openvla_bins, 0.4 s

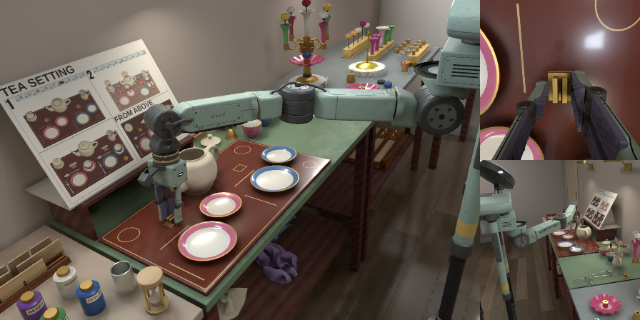R -172 136 1036, 2 92 40, -81 -22 54, 28. Base. Camera 643, -9 -87 -49

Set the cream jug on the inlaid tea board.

127 113 120 128 128 128 60 128 128 128
